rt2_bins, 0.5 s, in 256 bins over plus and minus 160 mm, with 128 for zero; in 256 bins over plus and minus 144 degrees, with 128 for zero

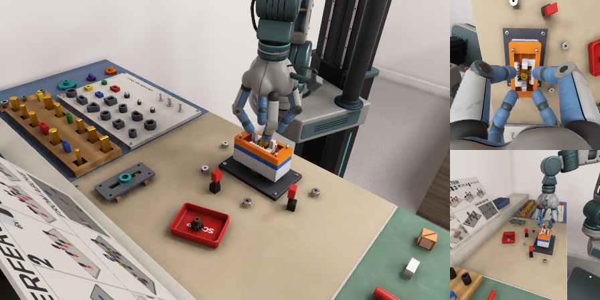R 367 321 134, 0 0 -100, 92 -39 0, 43, tips 0 -31 158, 30 0 158, 0 30 158, -31 0 158. Base. Camera 740 841 537, -38 -71 -60, -89 45 3

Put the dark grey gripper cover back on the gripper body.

0 175 113 136 128 128 135 40 128 100 128 155 128 128 128 155 128 102 128 128 128 128 128
